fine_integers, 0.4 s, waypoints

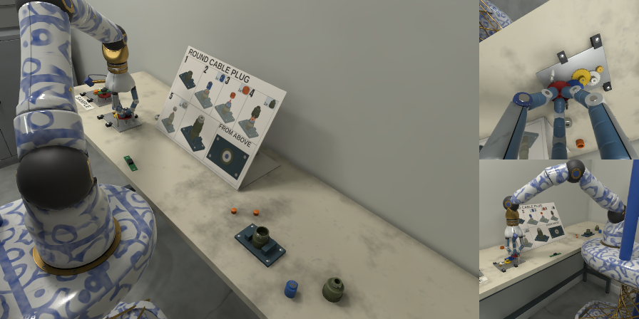R 393 451 54, 0 3 -100, 81 58 2, 8, tips 0 -11 146, 11 6 147, -10 6 147. Base. Camera -25 -487 612, 59 54 -60, 72 -69 9
39278,45072,5382,-14328,-27822,-374,768,0,-1102,14646,1078,642,14703,-1004,648,14650,0,0,0

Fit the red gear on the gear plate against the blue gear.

39337,45073,4311,-14335,-27817,-367,0,0,-834,14545,625,348,14490,-607,481,14454,-3,11,4
